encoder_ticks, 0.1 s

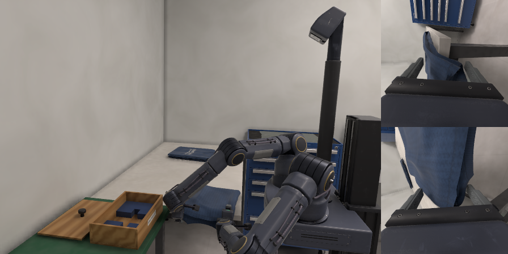R joints -38 102 -40 47 -22 79 42, 549 -109 0, 0 -84 -55, 0 55 -84, 106. L joints 55 107 43 106 -35 16 -13, 329 -85 -12, 0 -97 -26, 0 26 -97, 100. Torso joints 572. Base. Camera 290 1136 614, 18 -97 -17, -98 -18 2
1615,3206,1589,2586,1802,2946,2531,106,2672,3264,2532,3253,1648,2225,1905,100,572,0,0,2048

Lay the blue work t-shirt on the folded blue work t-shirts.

1610,3208,1588,2579,1802,2957,2533,92,2676,3257,2533,3261,1650,2226,1907,98,572,0,0,2048
